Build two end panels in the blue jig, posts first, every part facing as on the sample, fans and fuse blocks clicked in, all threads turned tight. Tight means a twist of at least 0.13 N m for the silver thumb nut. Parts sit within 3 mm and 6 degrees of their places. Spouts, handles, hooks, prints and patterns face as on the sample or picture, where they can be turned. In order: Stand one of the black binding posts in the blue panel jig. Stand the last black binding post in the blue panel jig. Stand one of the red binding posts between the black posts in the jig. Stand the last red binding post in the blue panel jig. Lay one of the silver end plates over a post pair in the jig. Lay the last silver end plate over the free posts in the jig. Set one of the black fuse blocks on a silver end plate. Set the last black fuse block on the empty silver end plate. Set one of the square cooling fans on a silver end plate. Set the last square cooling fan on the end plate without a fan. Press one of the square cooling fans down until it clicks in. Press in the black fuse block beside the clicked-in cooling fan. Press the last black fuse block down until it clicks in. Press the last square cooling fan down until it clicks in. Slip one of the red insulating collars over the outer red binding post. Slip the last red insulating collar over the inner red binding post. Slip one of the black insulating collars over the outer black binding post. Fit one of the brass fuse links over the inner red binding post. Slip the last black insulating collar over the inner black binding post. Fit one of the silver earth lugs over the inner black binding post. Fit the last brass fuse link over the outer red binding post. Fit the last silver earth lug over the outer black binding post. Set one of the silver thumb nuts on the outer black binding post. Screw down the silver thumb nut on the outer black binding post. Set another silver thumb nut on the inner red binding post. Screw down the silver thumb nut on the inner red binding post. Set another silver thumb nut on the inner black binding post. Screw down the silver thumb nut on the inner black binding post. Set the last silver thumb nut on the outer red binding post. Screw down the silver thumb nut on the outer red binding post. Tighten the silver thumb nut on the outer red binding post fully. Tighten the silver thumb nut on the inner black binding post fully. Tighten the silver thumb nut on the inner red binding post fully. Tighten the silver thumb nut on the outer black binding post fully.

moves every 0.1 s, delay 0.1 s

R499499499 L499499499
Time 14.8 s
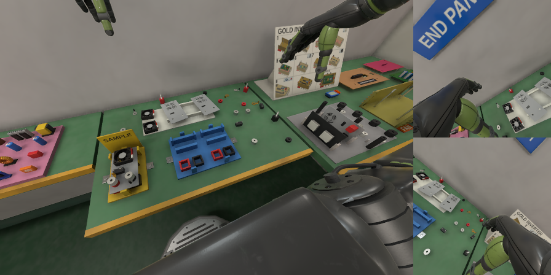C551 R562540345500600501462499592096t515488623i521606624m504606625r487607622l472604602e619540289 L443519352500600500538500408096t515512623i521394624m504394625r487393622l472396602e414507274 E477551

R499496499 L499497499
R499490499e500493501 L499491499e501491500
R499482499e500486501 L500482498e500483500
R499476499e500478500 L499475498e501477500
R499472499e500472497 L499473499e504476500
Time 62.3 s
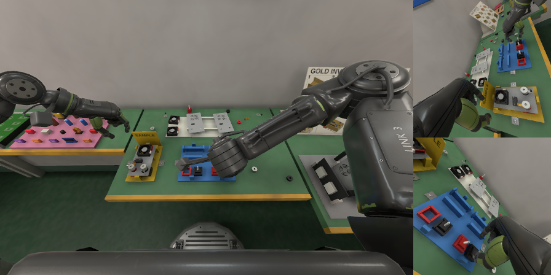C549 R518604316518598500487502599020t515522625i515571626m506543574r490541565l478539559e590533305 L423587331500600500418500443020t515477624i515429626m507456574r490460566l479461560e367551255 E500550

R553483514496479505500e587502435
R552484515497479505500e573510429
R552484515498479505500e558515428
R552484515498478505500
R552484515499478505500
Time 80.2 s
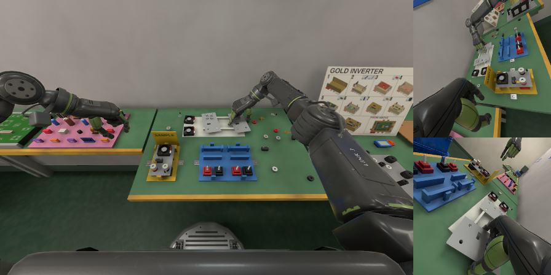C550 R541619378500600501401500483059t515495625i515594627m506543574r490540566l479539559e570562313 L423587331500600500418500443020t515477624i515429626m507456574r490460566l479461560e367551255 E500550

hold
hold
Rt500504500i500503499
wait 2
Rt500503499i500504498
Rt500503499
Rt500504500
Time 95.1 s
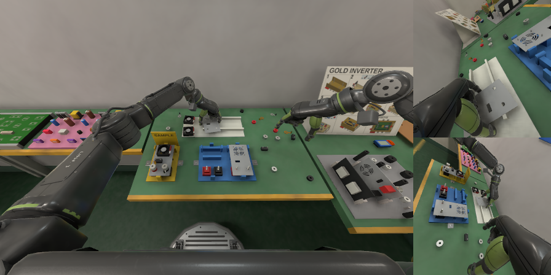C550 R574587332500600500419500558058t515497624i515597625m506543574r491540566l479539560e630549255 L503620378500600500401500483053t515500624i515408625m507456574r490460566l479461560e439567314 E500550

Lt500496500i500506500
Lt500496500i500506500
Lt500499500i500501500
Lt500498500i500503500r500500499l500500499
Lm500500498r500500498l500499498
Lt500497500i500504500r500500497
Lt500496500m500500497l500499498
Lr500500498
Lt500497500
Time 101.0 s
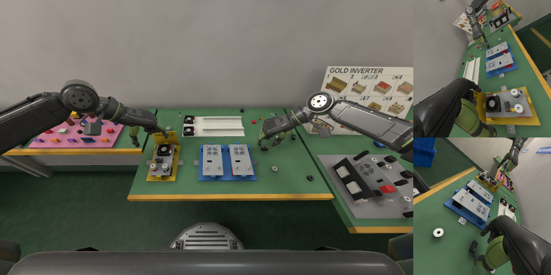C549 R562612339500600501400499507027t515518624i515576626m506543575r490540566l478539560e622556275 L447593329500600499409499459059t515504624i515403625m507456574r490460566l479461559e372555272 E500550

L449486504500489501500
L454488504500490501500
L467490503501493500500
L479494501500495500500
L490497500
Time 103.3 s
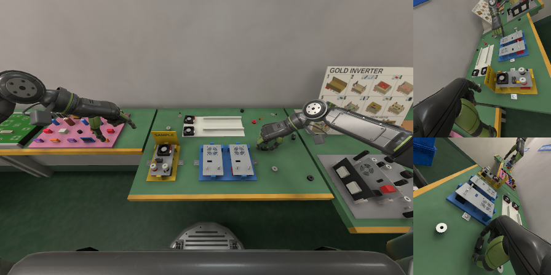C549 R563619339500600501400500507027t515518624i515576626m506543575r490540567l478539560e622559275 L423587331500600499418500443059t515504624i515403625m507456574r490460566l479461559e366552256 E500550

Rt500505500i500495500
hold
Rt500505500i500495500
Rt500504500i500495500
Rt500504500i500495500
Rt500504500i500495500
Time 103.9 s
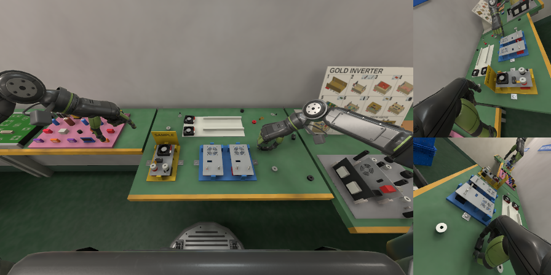C549 R563619339500600501400500507018t515523625i515569626m506543575r490540567l478539560e622559275 L423587331500600499418499443059t515504624i515403625m507456574r490460566l479461559e366552256 E500550

Rt500505500i500494500
Rt500505500i500494500
Rt500503499i500496499m500500499r500500499l500500499
Rt501505498i501495498m500500497r500500497l500500497
Rl501500497
Rt501508499i501493499m500500497r500500497
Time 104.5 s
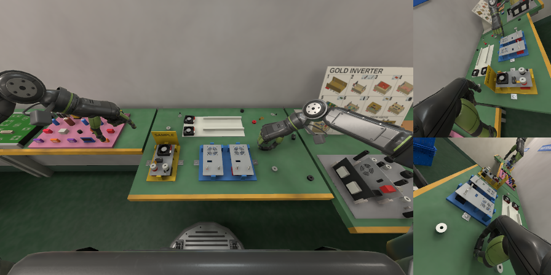C549 R563619339500600501400500507013t515526624i515565626m507543574r490540565l478539559e622559275 L423587331500600499418499443059t515504624i515403625m507456574r490460566l479461559e366552256 E500550

Rt500508499m500500497r500500497l501501498
hold
Ri501492498m500500497r500501498l500500498
R499494498
R498484497
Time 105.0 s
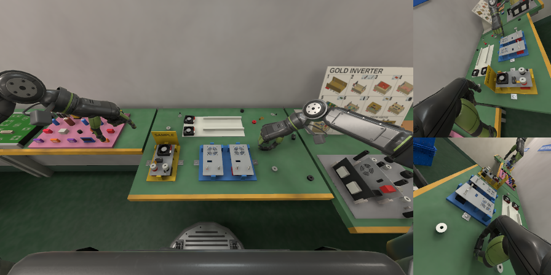C549 R563619339500600501400500507013t515527625i515565626m507544569r491540561l479540556e622559275 L423587331500600499418499443059t515504624i515403625m507456574r490460566l479461559e366552256 E500550

R488475492r499501499l500501499
R472473484499499500500
R458477476e498490505
R450485472500498500500e495491510
R449493471500498500500 Le499499499
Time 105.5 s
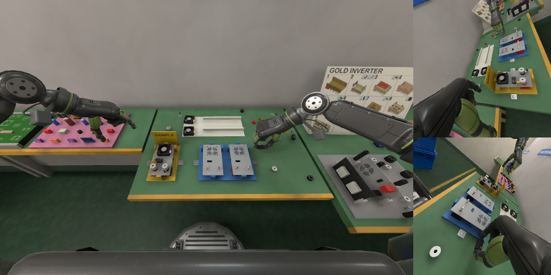C549 R552609333500600501400500506013t515527625i516565626m507543568r490541560l479541554e622556276 L423587331500600499418499443059t515504624i515403625m507456574r490460566l479461559e366552256 E500550

R453499472500498500500
R464502478 L501498499501500500500
R479508486500499501500
R491508493
R497504497
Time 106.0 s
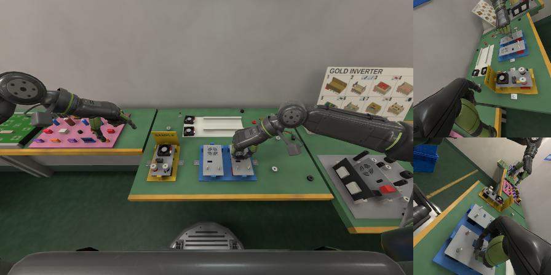C549 R531609321500600501400500503013t515527625i516565626m507543568r490541560l478541554e618555283 L423587331500600500418500443059t515504624i515403625m507456574r490460566l479461559e367551256 E500550

R500500499
hold
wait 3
R502499500
hold
hold
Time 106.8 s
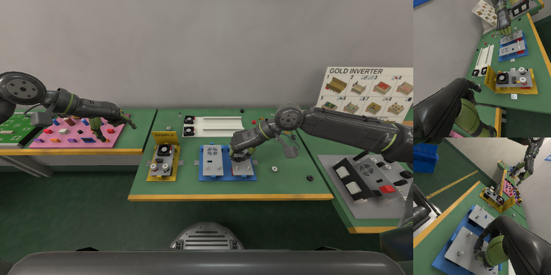C549 R530610321499600501400499503013t515527625i516565626m507543568r490541560l478541554e617555283 L423587331500600500418500443059t515504624i515403625m507456574r490460566l479461559e366551256 E500550

hold
R500501498500499500500
R501502498500498500500
R501504498
R501504499500499501500
R500503499
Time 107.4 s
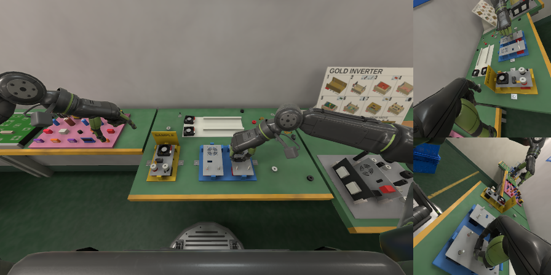C549 R530611320500600501400500501013t515527625i516565626m507543568r490541560l478541554e617556283 L423587331500600500418500443059t515504624i515403625m507456574r490460566l479461559e366551256 E500550

R501501499500500500500
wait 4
Rt500504499i500496499
Rt500501500i500499500
Rt500498500i500502500
Rt500496500i500504500
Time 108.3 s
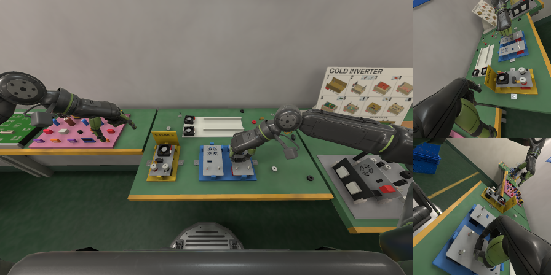C549 R530612321499600501400499500013t515526625i515565626m507543568r490541560l478541554e617556283 L423587331500600500418500443059t515504624i515403625m507456574r490460566l479461559e366551256 E500550

Rt500491500i500511500m500500501r500500501l500500501
Rt500490500i500511500m500500502r500500502l500500502
Ri499510499
Rt501493499i500502499m500500505r500500502l500500502
Ri500498500r500500502
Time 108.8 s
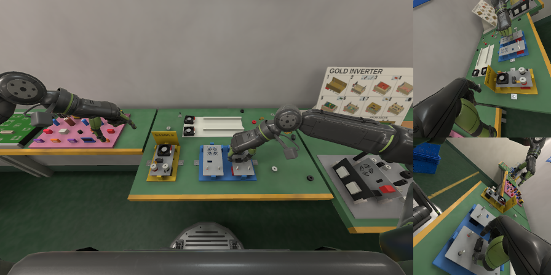C549 R530612321499600501400499500026t515519624i515576626m507543569r490541562l478541556e617556283 L423587331500600500418500443059t515504624i515403625m507456574r490460566l479461559e367551256 E500550

R501500499r500500502l500500502
R501495499t500498500r500500502
R501485499t500500501
R508479503500506500500t500504501m500500501l501499501
R520481509500516500500t500505501r500499501
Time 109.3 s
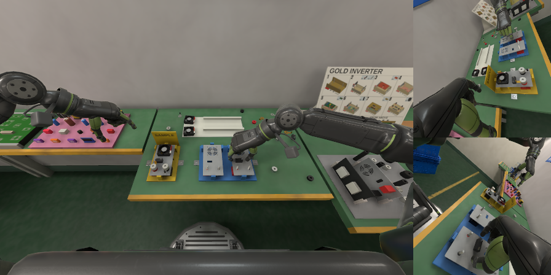C549 R530608320499600500400499501030t515514624i515574626m507543573r490541565l478541558e618555282 L423587331500600500418500443059t515504624i515403625m507456574r490460566l479461559e366551255 E500550

R531486514500524500500
R536492517500528500500r500499501l500499501
R538496518500530500500
R538498518500530500500
R538499518500530500500
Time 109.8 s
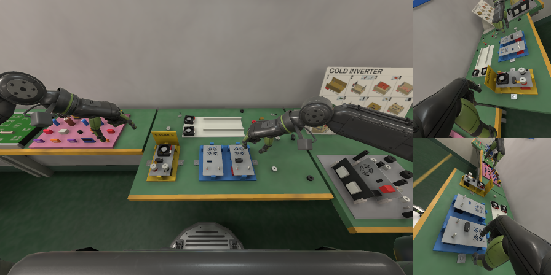C549 R545604328499600500409499542026t516518625i515574626m507543574r490540566l478539559e625552270 L423587331500600500418500443059t515504624i515403625m507456574r490460566l479461559e366551256 E500550

R538499518500530499500
R538499518500530499500l501500500
R538499518500530499500
R538500518500530500500
R537499518501530500500t500501500
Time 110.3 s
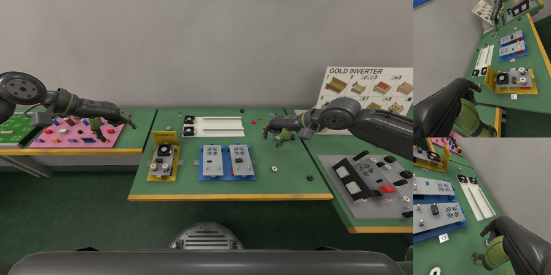C549 R566603338499600500446500584026t516518625i515574626m507543574r490540566l479539560e629552260 L423587331500600500418500443059t515504624i515403625m507456574r490460566l479461559e366551256 E500550

R537499518501530499500
R537499518500530499500e501497501
R537500519500530500500e499497505
R537502519500530500500
R535508517500528499500
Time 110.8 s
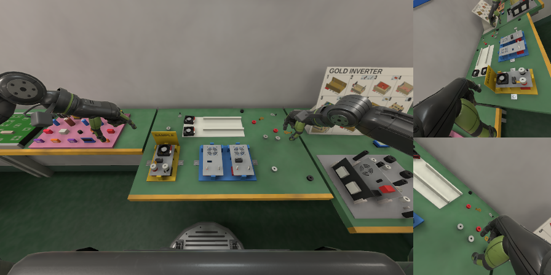C549 R587603348499600501499499600025t516519625i515574626m507543574r490540566l479539560e629551259 L423587331500600500418500443059t515504624i515403625m507456574r490460566l479461559e366551256 E500550

R531514514500525499500
R523518510500519500500
R513517506500510500500
R504512502500504499500
R500505499
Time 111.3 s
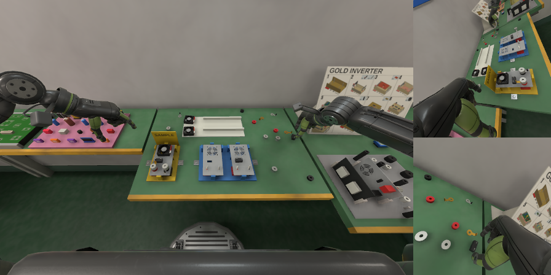C549 R601611355499600500537500593025t516519625i515574626m507543574r490540566l479539560e628553264 L423587331500600500418500443059t515504624i515403625m507456574r490460566l479461559e366551256 E500550

hold
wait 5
R499498499
hold
hold
R500499500
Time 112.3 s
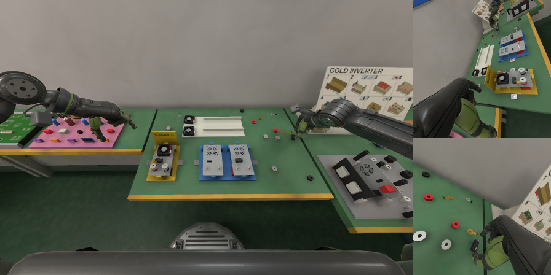C549 R601612355500600500538499593025t516519625i515574626m507543574r490540566l479539560e627553264 L423587331500600500418500443059t515504624i515403625m507456574r490460566l479461559e366551256 E500550

R500500500t500501500i500499500
R501507500t499506499i500494499m500500499r500500499l500500499
R502515500501501501500t500503500i500497500m499500500r500500501l500501500
R502516499t500505499i500495499m500500499r500500499l500500499
R501512499500500500500t500499500i500501500m500500501r500500501l500500501
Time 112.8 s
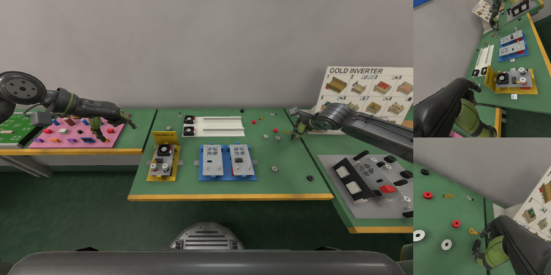C549 R601617355499600501539499592019t515523624i515571625m506543574r490540566l479539559e627554264 L423587331500600500418500443059t515504624i515403625m507456574r490460566l479461559e366551256 E500550

R500506499
hold
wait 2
Rt500505500i500496500
hold
hold
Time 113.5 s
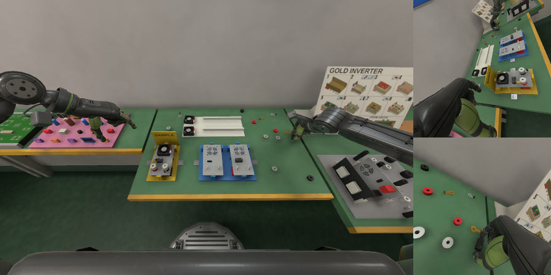C549 R602619355500600501538499592019t515523624i515571625m507543575r490540566l478539560e627555265 L423587331500600500418500443059t515504624i515403625m507456574r490460566l479461559e366551256 E500550

Rt500504500i500496500
Rt500504500i500496500
Rt499500500i499500500
Rt500504499i500496499m500500498r500500498l501500498
Rm500500497r500500497l501500497
Rt501506499i501494499m500500497
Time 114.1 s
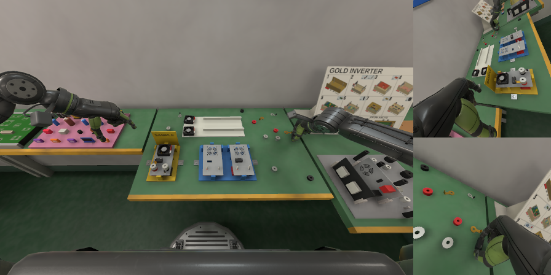C549 R602619355500600501538499592013t515528624i515567625m507543574r490540566l479539559e627555265 L423587331500600500418500443059t515504624i515403625m507456574r490460566l479461559e366551256 E500550

Rm500500497r500500497l500500497
Rm500500497r500500497
Rt500505499m500500497l500501498
hold
R499495499m500500498r500501499l500501499
R498486499500499500500
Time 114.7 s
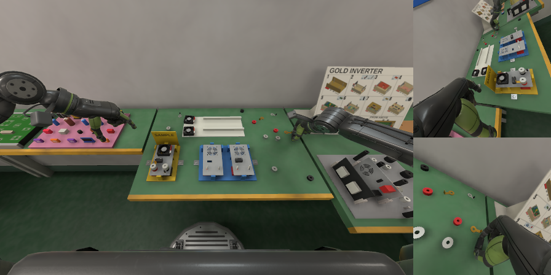C549 R602619355500600501538499592012t515528624i515567625m507543569r490540561l479540555e627555265 L423587331500600500418500443059t515504624i515403625m507456574r490460566l479461559e366551256 E500550

R491479496500495500500
R477477491500487500500
R465479487500480500500e503493494
R458485484500476500500e502493496
R454491482500474500500
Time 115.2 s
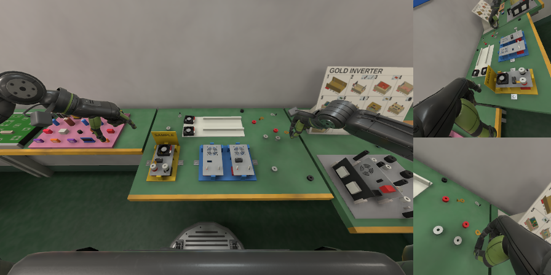C549 R593610352500600501522499598012t515528624i515567625m507543567r490541561l478540554e628553263 L423587331500600500418500443059t515504624i515403625m507456574r490460566l479461559e366551256 E500550

R453496482500473500500
R453497482500473501500
R453497482500473501500
R453497482500473500500
R454498483500473500500
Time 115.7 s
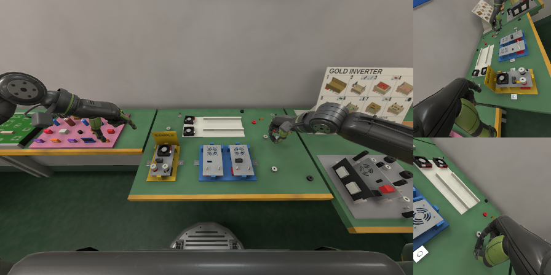C549 R567608343500600501473499596012t515528624i515567625m507543567r490541561l478540554e627553265 L423588331500600500418500443059t515504624i515403625m507456574r490460566l479461559e366551256 E500550

R453498483500473501500e492497519
R453498482500473501500
R454497482500473500500
R454497482499473500500
R454497483500474501500
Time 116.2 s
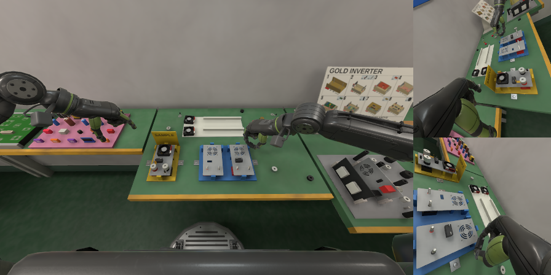C549 R542607334500600501429499571012t515528624i515567625m507543567r490541561l478540554e622552275 L423587331500600500418500443059t515504624i515403625m507456574r490460566l479461559e366551256 E500550

R453497483500474501500
R454498482500473500500
R454499482500473500500e470499533
R456500483500475501500
R461502485500478501500
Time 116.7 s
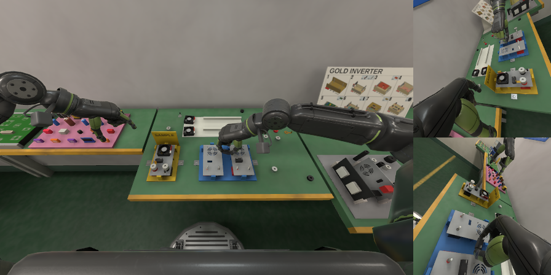C549 R516606325500600501404500528012t515528624i515567625m507543567r490541561l478540554e610553292 L423587331500600500418500443059t515504624i515403625m507456574r490460566l479461559e366551256 E500550

R471505487500483501500
R483507492500489500500
R493507496500495500500
hold
R501500499500500501500
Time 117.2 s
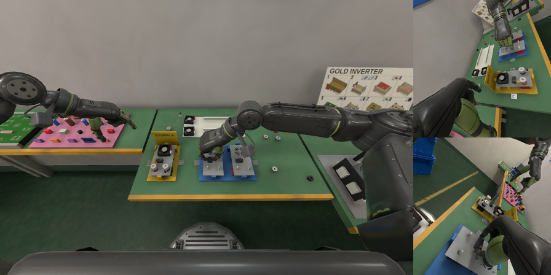C549 R503610320500600500400500501012t515528624i515567625m507543567r490541561l478540554e599556301 L423588331500600500418500443059t515504624i515403625m507456574r490460566l479461559e367551255 E500550

hold
hold
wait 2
R502500500
hold
hold
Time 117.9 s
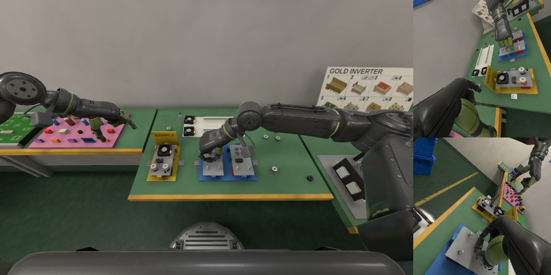C549 R503610320499600500400499501012t515528624i515567625m507543567r490541561l478540554e599556301 L423588331500600500418500443059t515504624i515403625m507456574r490460566l479461559e367551255 E500550

hold
R501500499
R501501498
R502503498
R502505499
hold
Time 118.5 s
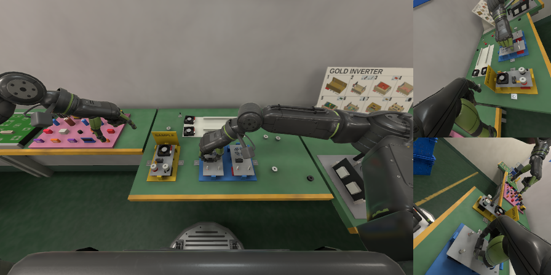C549 R503611320499600500400499501012t515528624i515567625m507543567r490541561l478540554e599557301 L423588331500600500418500443059t515504624i515403625m507456574r490460566l479461559e367551255 E500550

hold
R500499499
hold
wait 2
Rt500503499i500498499
Rt500499500i500499500
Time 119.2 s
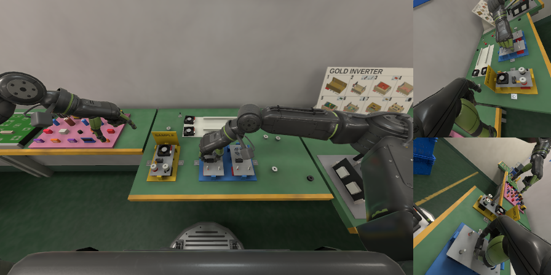C549 R503612320499600500400499501012t515528624i515567625m507543567r490541561l478540554e599557301 L423588331500600500418500443059t515504624i515403625m507456574r490460566l479461559e367551255 E500550

Rt500498500i500502500
Rt500496500i500504500
Rt500489500i500511500m500500502r500500501l500500501
Rt500479500i500520500m500500504r500500502l500500502
Rt500482500m500500505r500499503
Ri500510500m500500504r500499503l500500502
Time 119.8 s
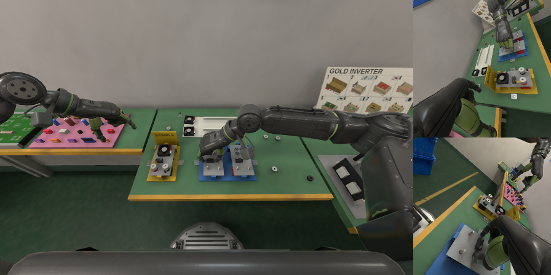C549 R503612320499600500400499501029t515517625i515578626m507543569r490541561l478540555e599557301 L423588331500600500418500443059t515504624i515403625m507456574r490460566l479461559e367551255 E500550

Rr500500502
Rm499500502r500500502l500500502
hold
Rr500500502
R501493500l501499501
R500484502
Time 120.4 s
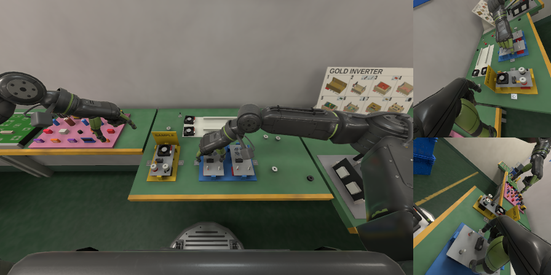C549 R503612320499600500400499501046t515505624i515588626m506543574r490540565l478540558e599557301 L423588331500600500418500443059t515504624i515403625m507456574r490460566l479461559e367551255 E500550

R493481513l501499501
R482487531501499500500e477495515
R475494545501498500500e463498521
R472499551500498500500e457503521
R472502551e455506518
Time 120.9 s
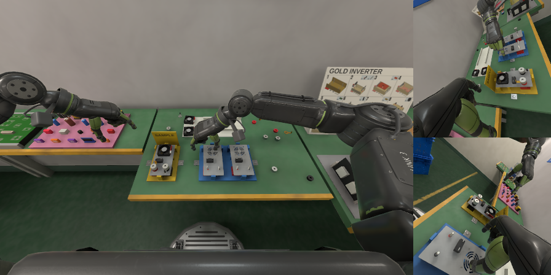C549 R496606333499600501400499499046t515505624i515588626m506543574r490540566l479539560e590555307 L423587331500600500418500443059t515504624i515403625m507456574r490460566l479461559e366551256 E500550

R472504551501499500500e448507517
R473505549e448508512
R475507545501499500500e444508509
R482509534501499500500e452508505
R489511520501499500500e469506500
